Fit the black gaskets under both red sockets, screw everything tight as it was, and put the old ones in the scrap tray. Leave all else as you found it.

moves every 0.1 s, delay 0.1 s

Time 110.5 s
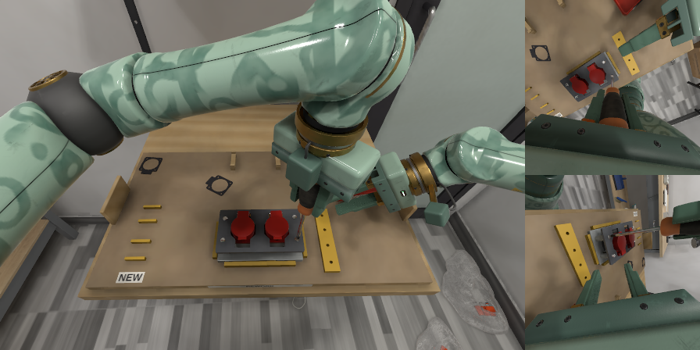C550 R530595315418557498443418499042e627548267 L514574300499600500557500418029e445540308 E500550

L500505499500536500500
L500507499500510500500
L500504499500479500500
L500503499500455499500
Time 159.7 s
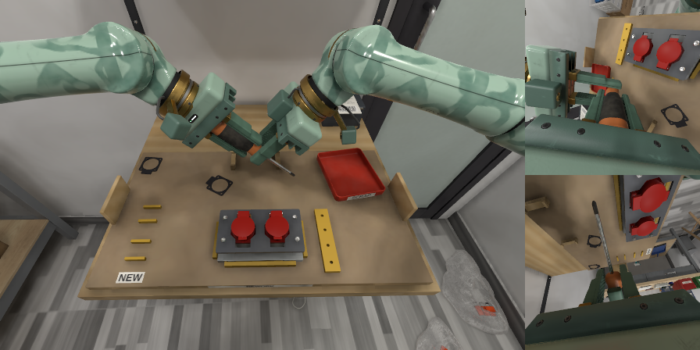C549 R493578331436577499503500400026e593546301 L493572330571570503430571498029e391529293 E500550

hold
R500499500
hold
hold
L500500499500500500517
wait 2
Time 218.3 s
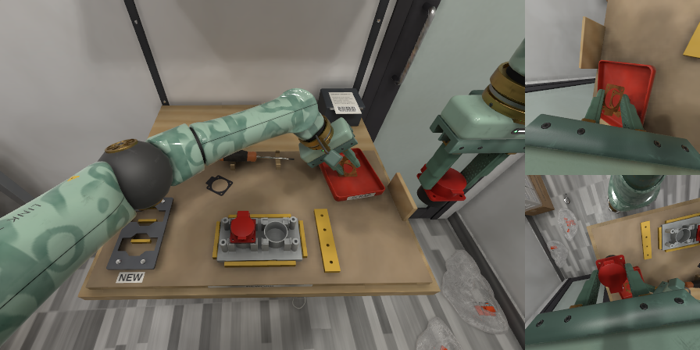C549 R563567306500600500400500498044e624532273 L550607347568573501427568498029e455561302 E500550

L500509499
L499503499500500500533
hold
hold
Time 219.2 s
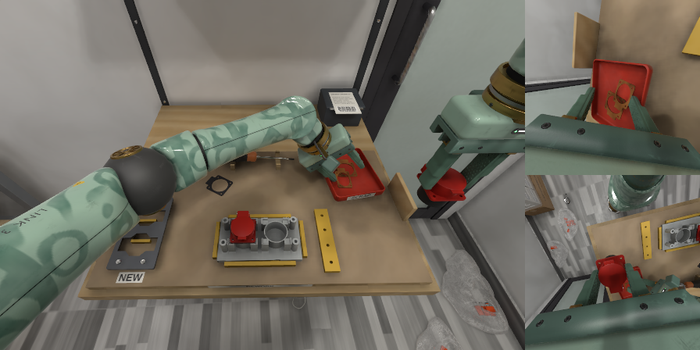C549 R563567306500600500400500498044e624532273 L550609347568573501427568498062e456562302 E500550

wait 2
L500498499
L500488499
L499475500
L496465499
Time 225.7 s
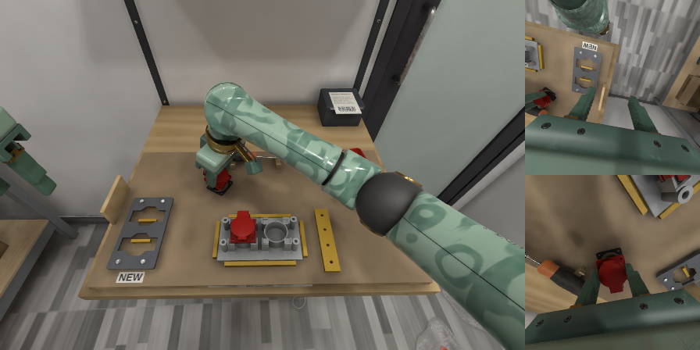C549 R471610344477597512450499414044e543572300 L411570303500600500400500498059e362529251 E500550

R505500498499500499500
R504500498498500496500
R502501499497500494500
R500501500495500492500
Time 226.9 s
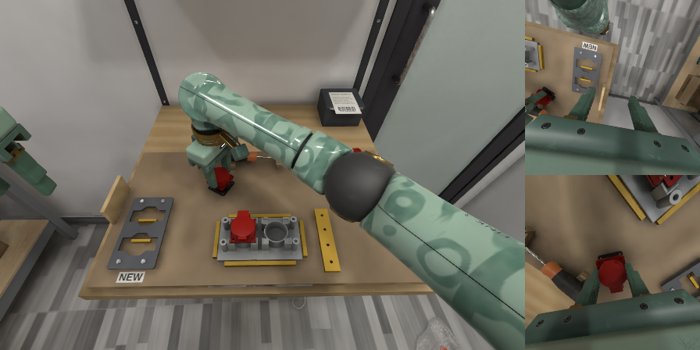C549 R471611344499600500450499414044e529562300 L410570303500600500400500498059e362529251 E500550

hold
hold
R501504499
R501499499
R501493500
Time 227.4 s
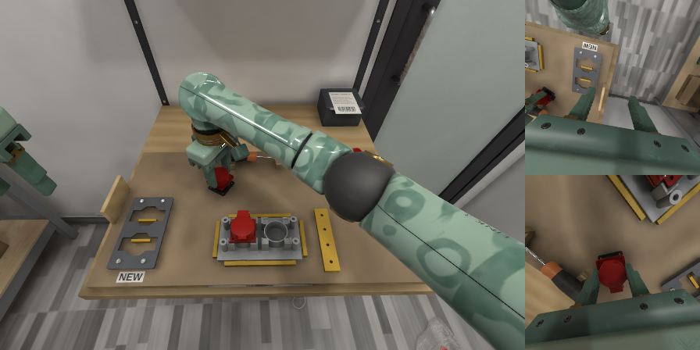C549 R472611343499600500450499414044e530562300 L411570303500600500400500498059e362529251 E500550

R500486500
R500481499
R500482499
R500488500
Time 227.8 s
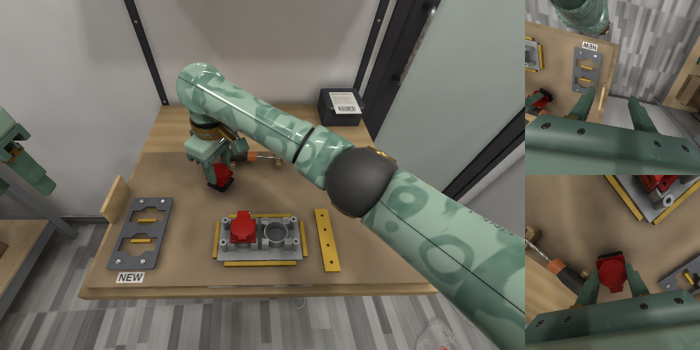C549 R472607343499600500450500414044e530560301 L410570303500600500400500498059e362529251 E500550

hold
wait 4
R500500499
hold
hold
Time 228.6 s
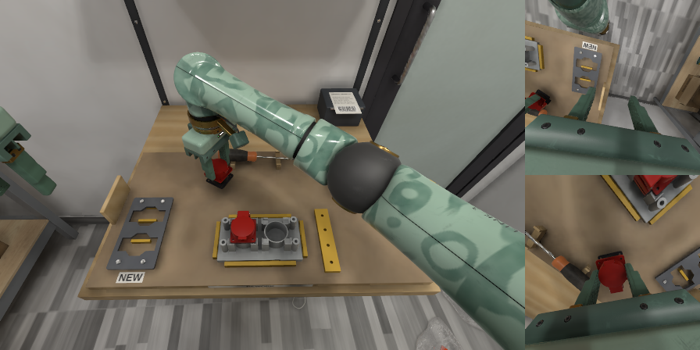C549 R471604343499600500450500414044e530559301 L411570303500600500400500498059e362529251 E500550

hold
R504490496
R507479492500501500500
R512472487500505500500
R517471481500512500500
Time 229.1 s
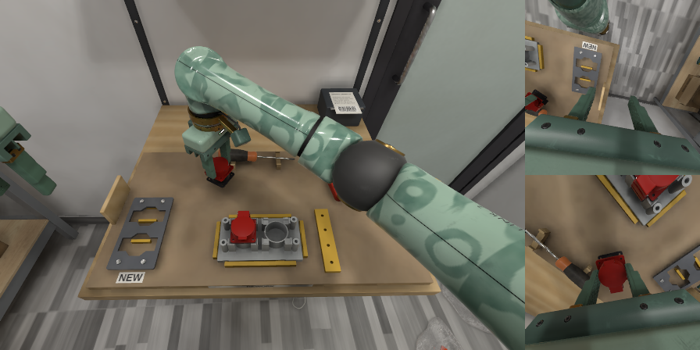C550 R473600342499600500449500414044e533558302 L411570303500600500400500498059e362529251 E500550

R525477473499524500500
R531485466498535500500
R535493462498542499500
R535497461498544499500e548483505
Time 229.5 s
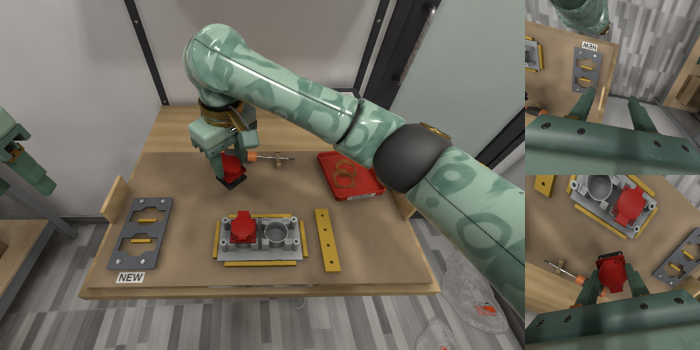C549 R484590330498600502420500440044e554552308 L410570303500600500400500498059e362529251 E500550

R533502462498540500500e543488501
R531506465498533500500e538491499 L502500500500500500511
R526511471498523500500e530498497 L512505503
R521515476498514499500e523506495 L523510507500500501526
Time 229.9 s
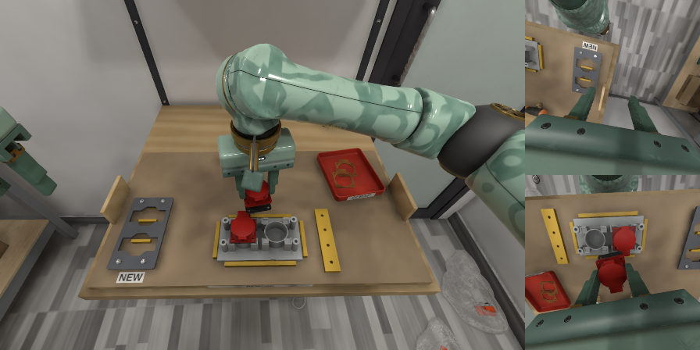C549 R496591317499600501401499485044e567549308 L411570303501600500400501498064e362529251 E500550

R517516481499507499500e518509495 L535516512
R514515485 L542522514500500500514
R508509491 L542531513
L535538511
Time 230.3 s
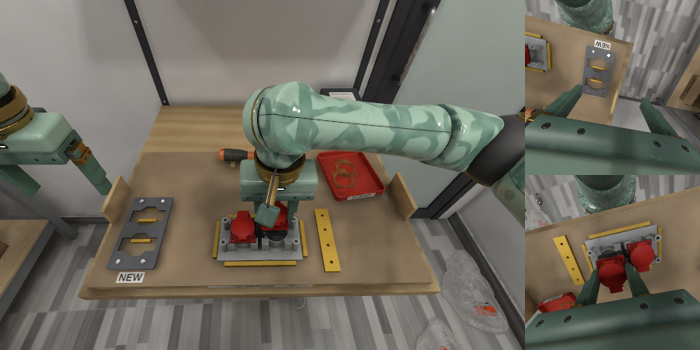C549 R504598308500600500400500498044e576553306 L426578309500600499400500498104e369528268 E500550

R500500499 L521546506
L509550502
L502543500501501500500
L500532499
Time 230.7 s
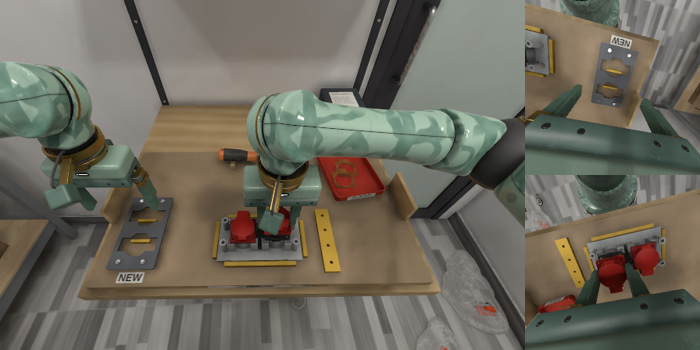C550 R504598308500600500400500498044e576553306 L434595311500600499400500498104e372534274 E500550

L499517499
hold
L499500500
hold
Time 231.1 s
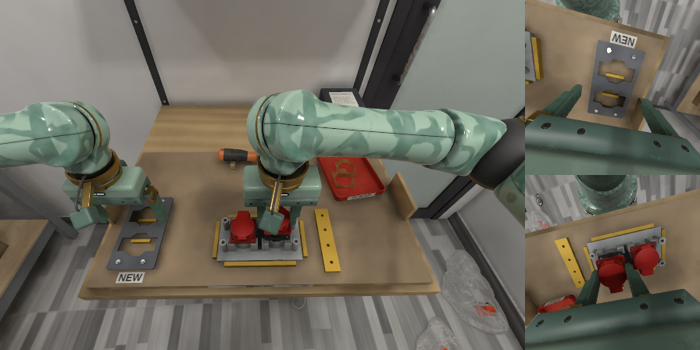C549 R504598308500600500400500498044e576553306 L434604311500600500400500499104e373539274 E500550

hold
hold
R500501499
R499502499501501501500
R499503499
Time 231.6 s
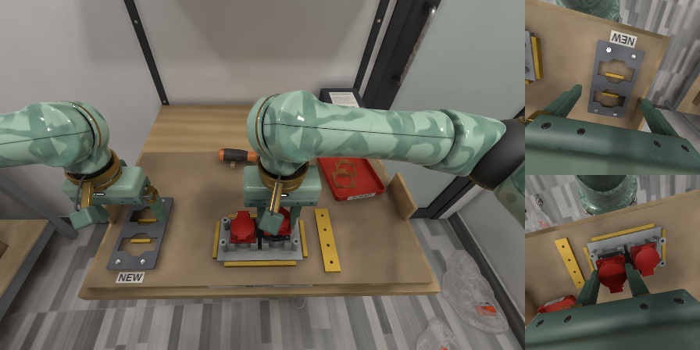C549 R504599308500600500400500498044e576553306 L434604311500600500400500498104e373539274 E500550

R500502499
R501503499
R500505500
R500506500
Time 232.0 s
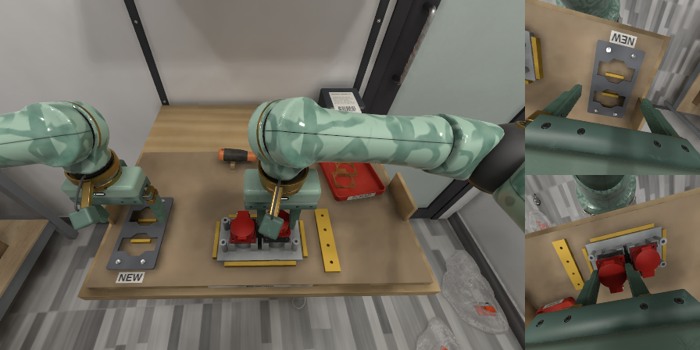C549 R504601308499600501400499499044e576555305 L434604311500600500400500498104e372539274 E500550

R499506500
R499508499
R500510499
R500511499
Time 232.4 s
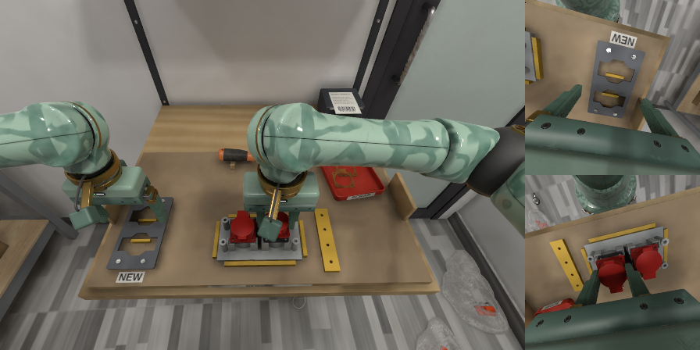C549 R504602308499600501400499499044e576556306 L434604311500600500400500498104e372539274 E500550

R501510499
R501513500
R501515500
R501517500
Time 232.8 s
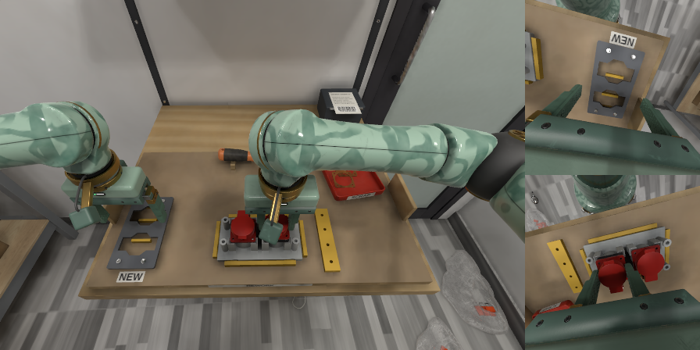C549 R504604308499600502400499499044e576558305 L434604311500600500400500498104e372539275 E500550

R500519500
R500519499
R500518499e499516495
R500515500499497499500e499515495 L500500501
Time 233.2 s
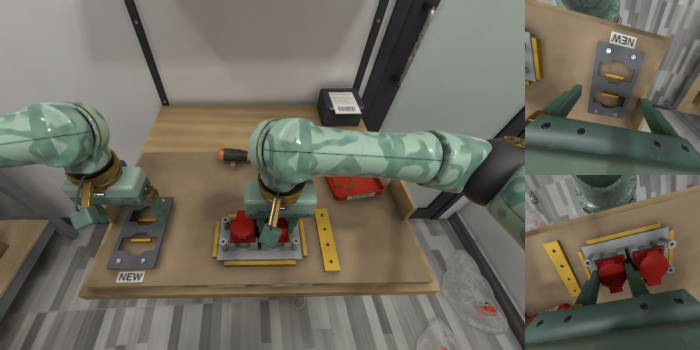C549 R504607308499600502400499499044e576560305 L434604311500600500400500499104e372539275 E500550

R500515500499494499500
R500514500499494500500
R500514499499497500500
R500513499499505499500
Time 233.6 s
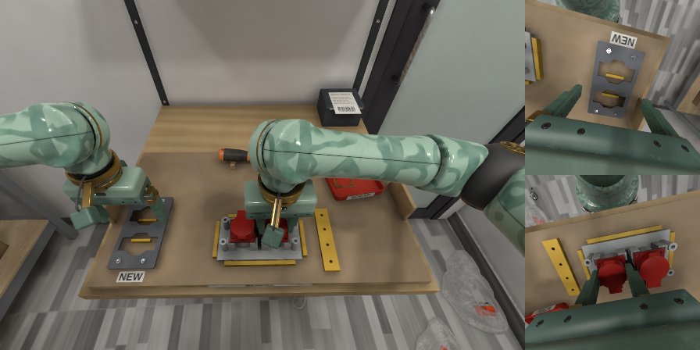C549 R503607308498600502400499494044e576561304 L434604311500600500400500498104e372539275 E500550

R501513499499511499500
R500513499499511500500
R500512499499506500500
R500512500499499500500
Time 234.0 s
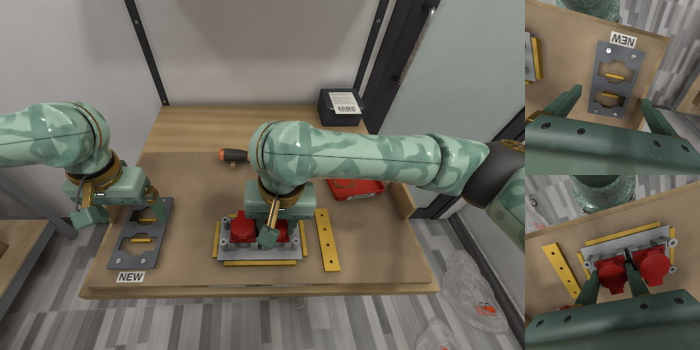C549 R504607308499600502400499503044e576560304 L434604311500600500400500499104e372539275 E500550

R500511500499494499500
R500511500499493499500
hold
hold
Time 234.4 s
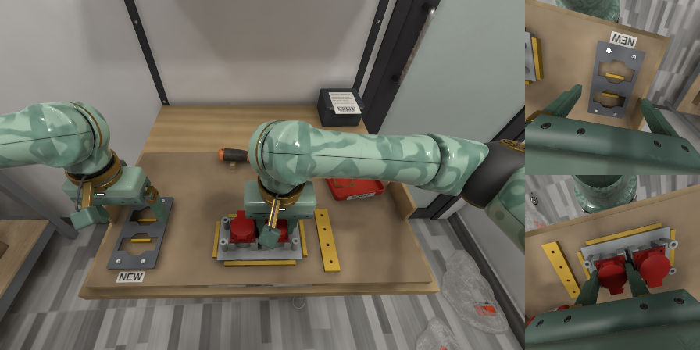C549 R503608308499600501400499499044e576561304 L434604311500600500400500499104e372539275 E500550

R500507499499498500500 L500511500
R500504499499499500500 L500521500
R500500499 L500524500
R500497499500500500511 L500521500
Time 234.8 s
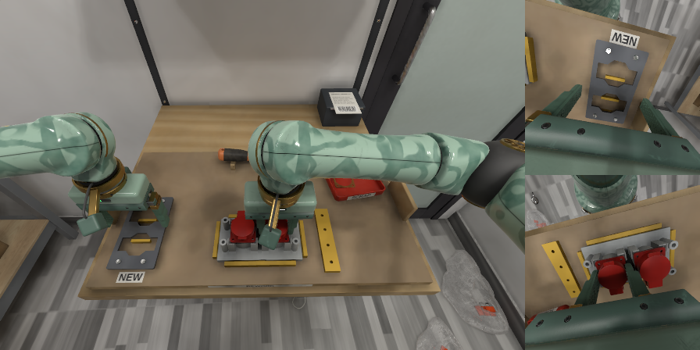C549 R504607308499600501400499498044e576560304 L434611311500600500400500498104e373542274 E500550

L500519499
R500495500 L500517499
R501488500e500494502 L500510499
R501479500e500486504 L501503500500500500482
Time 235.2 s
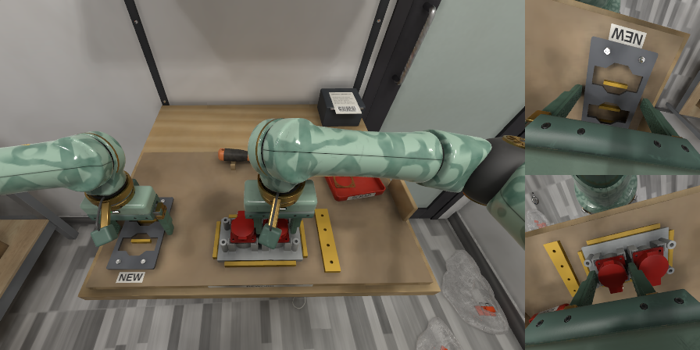C549 R504605308499600501400499499055e576558305 L434617311500600500400500498104e374545275 E500550

R500475500e499480505 L500500500
R501476500499500501500e502482504
R507483501499500506497e517498496 L500500499501500500492
R516490503499500514500
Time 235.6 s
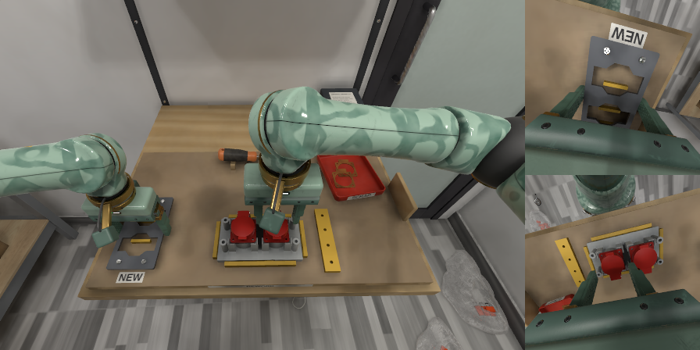C549 R504596308498600501400498499055e576552306 L434617311500600500400500498091e374545275 E500550

R526493505499500523497 L501500500500500500500
R534492506499500529493
R539490507500500532500
R540489508500500533497e559531430
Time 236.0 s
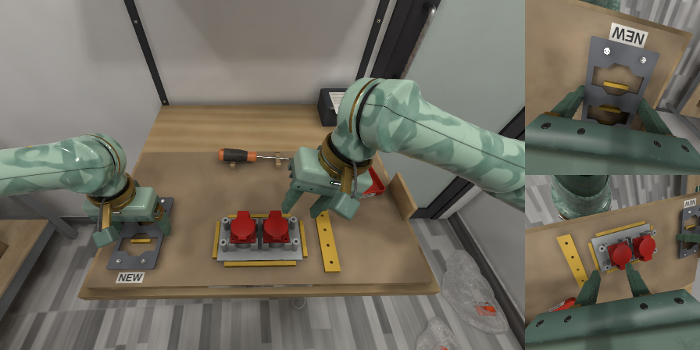C550 R518592311458591499409458499045e605566287 L434618311500600500400500498091e374546275 E500550

R540489508500500533500e547523431
R538489508500500531500e536513438
R531490507500500526500e523506454
R523491506500500519500
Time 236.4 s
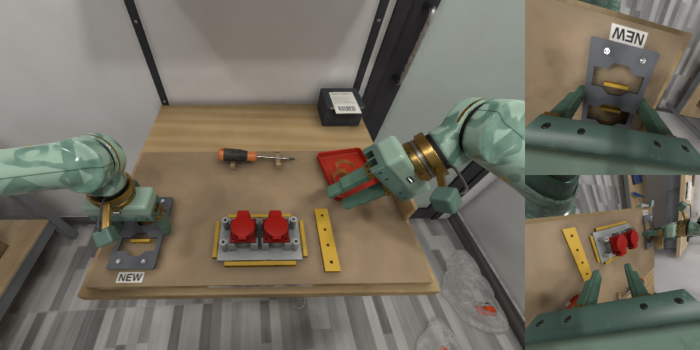C549 R532587314426568499432426499042e618572266 L434617311500600500400500498091e373546275 E500550

R512495503500500511500
R504499501500500504497
hold
hold
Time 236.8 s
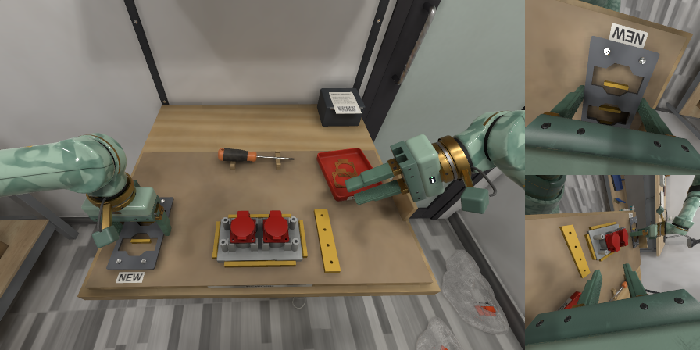C549 R537586315418557499443418499039e622573258 L434618311500600500400500498091e374546275 E500550

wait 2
L500495500
L500490500
L500485499
L500483499
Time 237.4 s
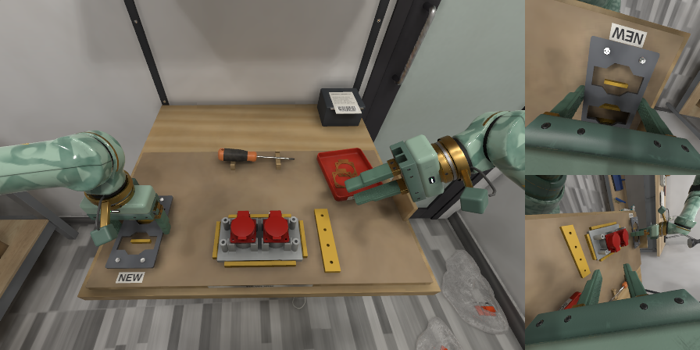C549 R537586315418557499443418499039e622573258 L434615311500600500400500498091e373544275 E500550

L500479500
L500479500
L500485499
hold
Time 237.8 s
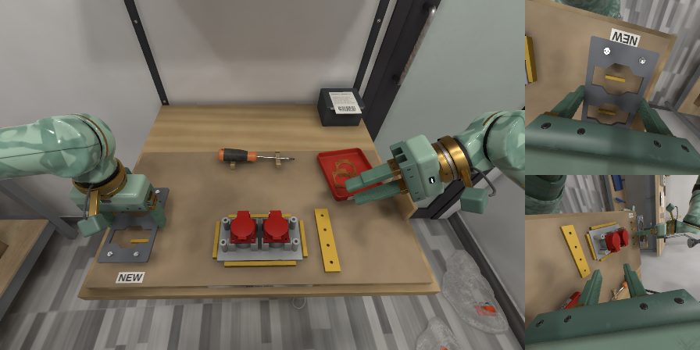C549 R537586315418557499443418499039e622573258 L434608311500600500400500498091e373541274 E500550

hold
hold
hold
L511493499
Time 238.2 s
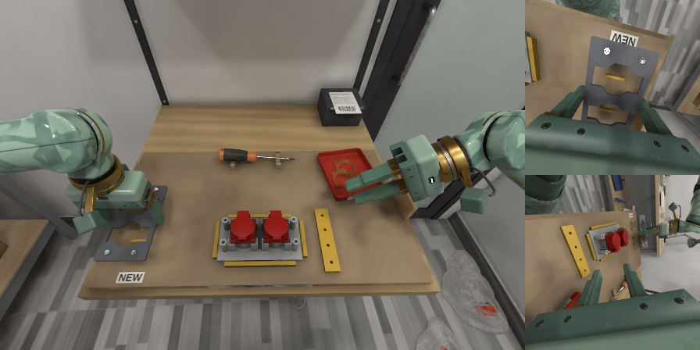C549 R537586315418557499443418499039e622573258 L434606311500600500400500498091e373540274 E500550

L523485498
L534480498500502500500
L539479497500507500500
L540484497500518499500
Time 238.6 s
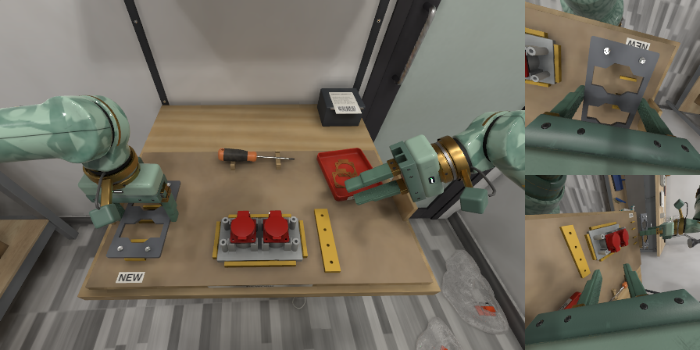C549 R537586315418557499443418499039e622573258 L444600310499600500400499501091e377538280 E500550

L539490497500529499500
L536495497500535500500
R500499500 L533498497500537500500
L531500497500537500500
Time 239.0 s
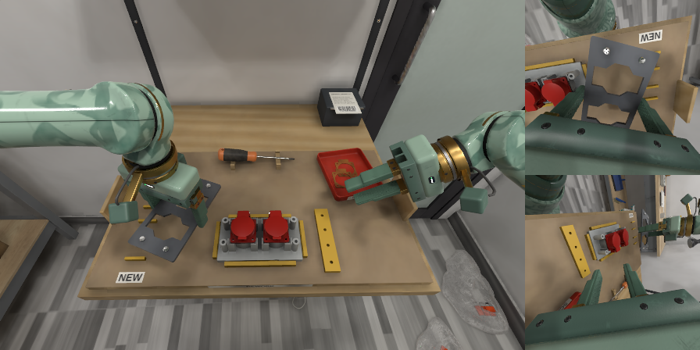C549 R537586315418557499443418499039e622573258 L462596309499600500412500548091e391536294 E500550

L531500497500538500500
L531499497500538500500
L531499497500537500500
L531499498500537499500
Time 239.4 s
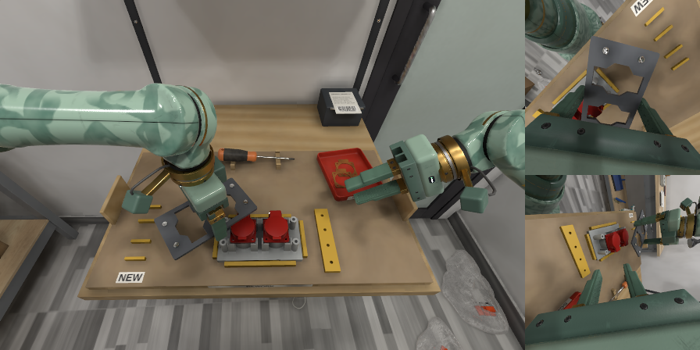C549 R537586315418557499443418499039e622573258 L475596308499600500451500587091e403539301 E500550

L531500497500536499500
L531502497501530500500
L530504497501523500500e530512508
L529505497500513500500e528513506
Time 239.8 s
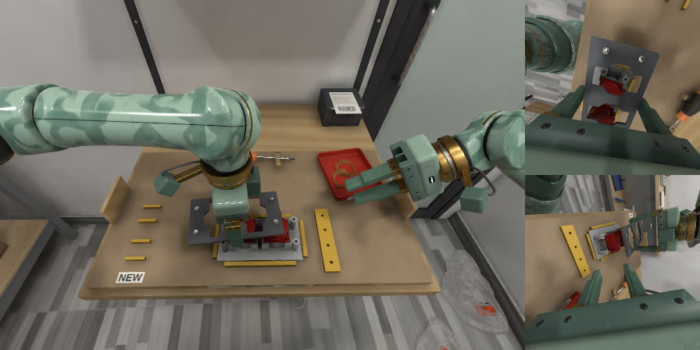C549 R537586315418557499443418499039e622573258 L487597307500600501491499600091e413542304 E500550

L526507498e525509505
L517511499
L508512499
L502508499
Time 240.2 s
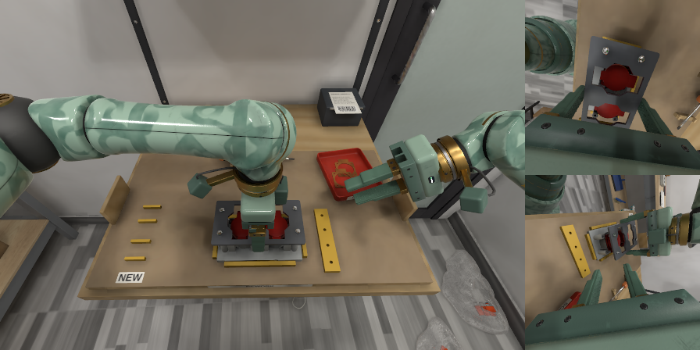C550 R537586315418557499443418499039e622573258 L496602306500600500498500600091e423547306 E500550

hold
hold
L500499499500501500500
hold
hold
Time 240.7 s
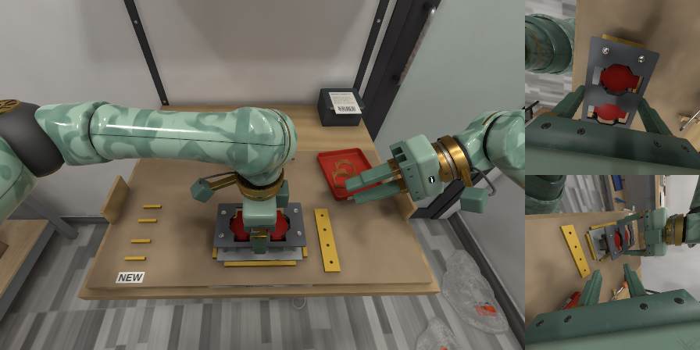C549 R537586315418557499443418499039e622573258 L496602306500600500498500600091e424548306 E500550

L500501500501500501500
L499501501
L499501501
hold
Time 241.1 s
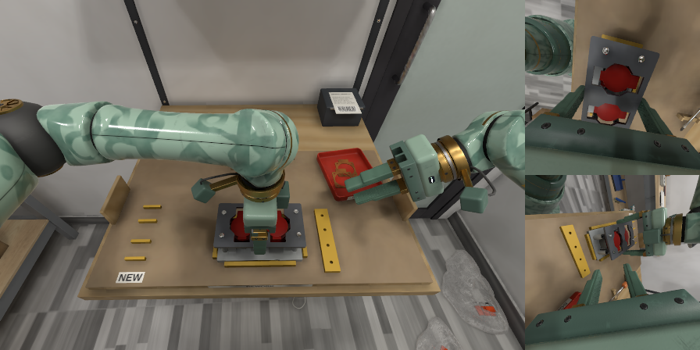C549 R537586315418557499443418499039e622573258 L496603307499600501499499600091e424548307 E500550

L500502499
L500503499
L500504499
L500504500
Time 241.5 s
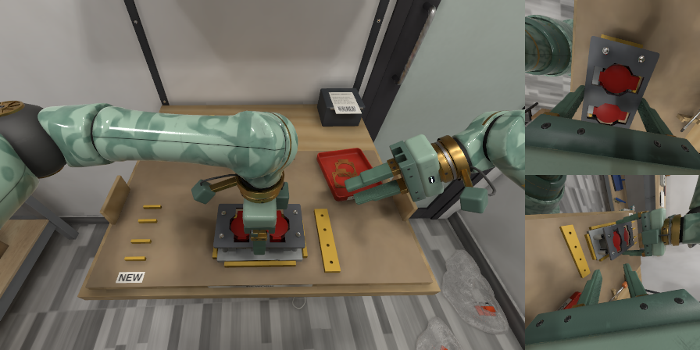C549 R537586315418557499443418499039e622573258 L496604307499600501499499600091e424549306 E500550

L500503500
hold
hold
L500499499
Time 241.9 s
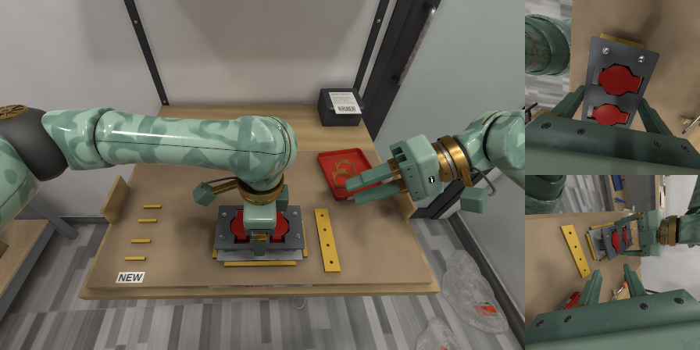C549 R537586315418557499443418499039e622573258 L496605307499600501499499600091e424550306 E500550

L500499499500501501500
hold
L499500499
L499501499
hold
